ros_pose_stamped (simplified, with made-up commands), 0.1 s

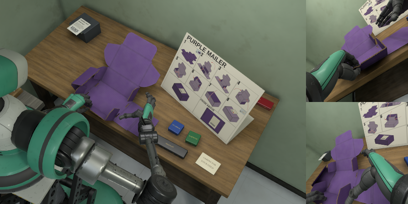R 419 -208 900, 25 87 -42, 95 -30 -7, 96, tips 15 -36 106, 21 130 107, 4 130 108, -12 130 104, -31 124 85. L 352 -14 852, 43 -11 -90, -87 20 -44, 0, tips 16 -44 121, 20 -57 124, 4 -58 124, -13 -59 121, -28 -61 109. Base. Camera -241 -602 2103, 50 22 -84, 41 -91 0
right_pose: {position: {x: 0.4187, y: -0.2079, z: 0.8996}, orientation: {x: -0.691, y: -0.481, z: -0.417, w: 0.342}}
right_gripper: {position: 0.0960}
right_thumb: {thumb_x: 0.0152, thumb_y: -0.0362, thumb_z: 0.1058}
right_index: {index_x: 0.0210, index_y: 0.1300, index_z: 0.1072}
right_middle: {middle_x: 0.0038, middle_y: 0.1301, middle_z: 0.1079}
right_ring: {ring_x: -0.0124, ring_y: 0.1304, ring_z: 0.1043}
right_little: {little_x: -0.0305, little_y: 0.1240, little_z: 0.0847}
left_pose: {position: {x: 0.3515, y: -0.0141, z: 0.8518}, orientation: {x: -0.605, y: 0.763, z: -0.181, w: 0.139}}
left_gripper: {position: 0.0000}
left_thumb: {thumb_x: 0.0160, thumb_y: -0.0442, thumb_z: 0.1210}
left_index: {index_x: 0.0203, index_y: -0.0574, index_z: 0.1239}
left_middle: {middle_x: 0.0038, middle_y: -0.0582, middle_z: 0.1240}
left_ring: {ring_x: -0.0127, ring_y: -0.0591, ring_z: 0.1213}
left_little: {little_x: -0.0275, little_y: -0.0609, little_z: 0.1090}
base: {forward: 0.0000, left: 0.0000, turn_left: 0.000}

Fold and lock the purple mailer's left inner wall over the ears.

right_pose: {position: {x: 0.4185, y: -0.2078, z: 0.8996}, orientation: {x: -0.691, y: -0.481, z: -0.417, w: 0.342}}
right_thumb: {thumb_x: 0.0146, thumb_y: -0.0360, thumb_z: 0.1066}
right_index: {index_x: 0.0209, index_y: 0.1300, index_z: 0.1071}
right_middle: {middle_x: 0.0039, middle_y: 0.1298, middle_z: 0.1084}
right_ring: {ring_x: -0.0125, ring_y: 0.1305, ring_z: 0.1043}
right_little: {little_x: -0.0302, little_y: 0.1245, little_z: 0.0842}
left_pose: {position: {x: 0.3515, y: -0.0141, z: 0.8517}, orientation: {x: -0.605, y: 0.763, z: -0.181, w: 0.139}}
left_gripper: {position: 0.0004}
left_thumb: {thumb_x: 0.0211, thumb_y: -0.0748, thumb_z: 0.1020}
left_index: {index_x: 0.0194, index_y: -0.0374, index_z: 0.1149}
left_middle: {middle_x: 0.0049, middle_y: -0.0483, middle_z: 0.1198}
left_ring: {ring_x: -0.0122, ring_y: -0.0541, ring_z: 0.1204}
left_little: {little_x: -0.0275, little_y: -0.0574, little_z: 0.1090}
